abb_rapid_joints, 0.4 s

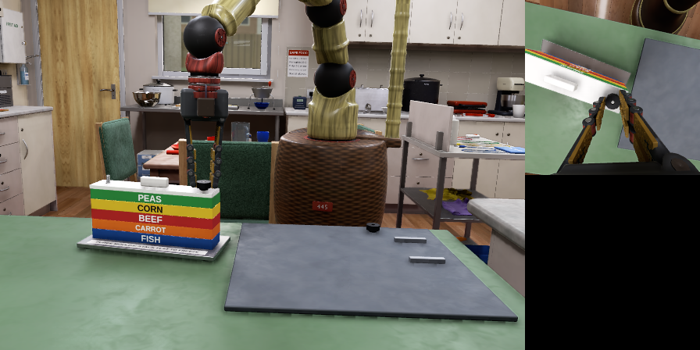R joints 17 26 32 69 0 53 -43, 671 -199 159, 0 0 -100, -44 90 -1, 28. Torso joints 257. Base. Camera 1574 144 363, -95 -23 -20, -24 97 3
MoveAbsJ [17.2,25.5,32.5,68.6,-0.2,52.9,-42.9], vmax, fine, tool0;
g_MoveTo 28.3;
Set_torso [257.0];
Set_base [0.0,0.0,0.0];

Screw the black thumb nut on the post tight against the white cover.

MoveAbsJ [17.3,25.9,32.1,68.6,0.4,52.8,12.1], vmax, fine, tool0;
g_MoveTo 18.4;
Set_base [0.0,0.1,0.0];
